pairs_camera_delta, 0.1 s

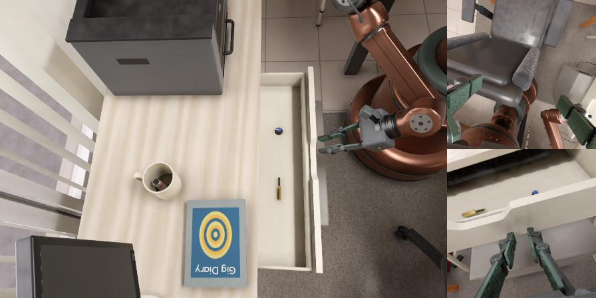R 303 -15 972, -64 22 74, 5 -94 33, 26. L 643 47 374, 27 28 92, -96 6 27, 138. Camera 983, -10 -34 -94

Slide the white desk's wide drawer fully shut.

R: position x=-5 y=+0 z=+1 rotation rx=+0.0 ry=+0.1 rz=-0.1 | L: position x=+0 y=+0 z=+0 rotation rx=+0.1 ry=-0.1 rz=+0.1
